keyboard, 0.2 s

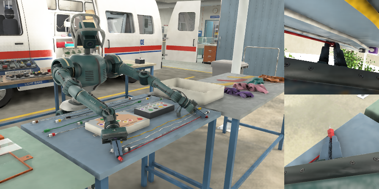R -85 504 939, 29 54 -79, -94 1 -34, 5. L 398 508 1471, 84 54 -12, 15 -2 99, 12. Base. Camera 523, 1 25 97, 100 -2 0

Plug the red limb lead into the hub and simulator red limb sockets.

R> x5 L> x6
